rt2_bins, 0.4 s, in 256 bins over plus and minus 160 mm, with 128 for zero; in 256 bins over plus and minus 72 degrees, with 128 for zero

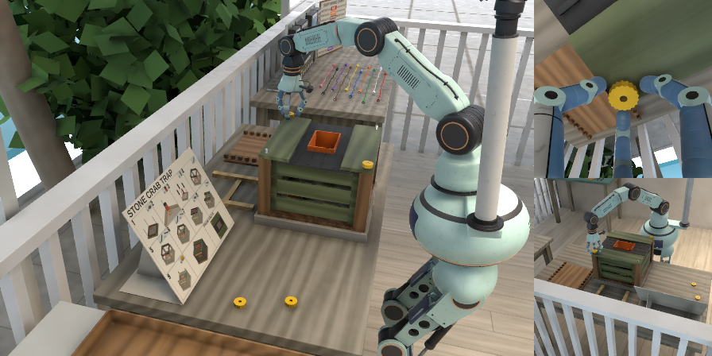R 551 -312 277, 0 0 -100, 86 50 0, 43, tips 0 -29 147, 26 15 147, -26 15 146. Base. Camera 164 1430 951, 23 -85 -47, -96 -27 3

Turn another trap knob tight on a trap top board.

0 128 128 128 128 128 218 178 128 128 128 128 128 128 128 128 128 128 128 128
